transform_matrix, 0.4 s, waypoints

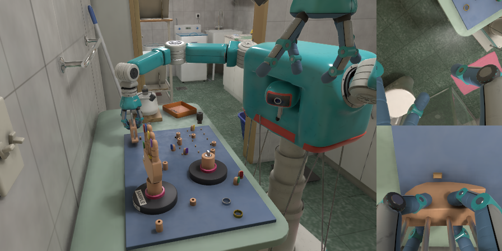R 567 -305 83, 0 1 -100, 82 58 0, 31, tips 0 -21 122, 22 0 123, 0 23 123, -24 0 122. L 432 407 432, 0 0 -100, 0 -100 0, 41, tips 0 28 123, 93 0 111, 0 -27 123, -94 0 111. Base. Camera 767 699 526, -37 -83 -41, -91 41 -1
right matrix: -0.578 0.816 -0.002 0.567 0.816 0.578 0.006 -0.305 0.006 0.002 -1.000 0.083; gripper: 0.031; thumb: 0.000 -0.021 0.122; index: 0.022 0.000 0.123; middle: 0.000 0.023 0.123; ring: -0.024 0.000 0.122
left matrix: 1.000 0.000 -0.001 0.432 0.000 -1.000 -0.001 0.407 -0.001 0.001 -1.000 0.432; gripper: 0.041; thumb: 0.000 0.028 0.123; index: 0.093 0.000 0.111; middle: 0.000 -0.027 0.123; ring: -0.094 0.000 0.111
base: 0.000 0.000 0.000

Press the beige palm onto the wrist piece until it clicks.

right matrix: -0.578 0.816 -0.001 0.566 0.816 0.578 0.006 -0.303 0.006 0.003 -1.000 0.098; gripper: 0.017; thumb: 0.000 0.004 0.106; index: -0.014 0.000 0.097; middle: 0.000 -0.014 0.098; ring: 0.011 0.000 0.099
left index: 0.097 0.000 0.108; middle: 0.000 -0.028 0.123; ring: -0.097 0.000 0.108
base: 0.000 0.000 -0.001
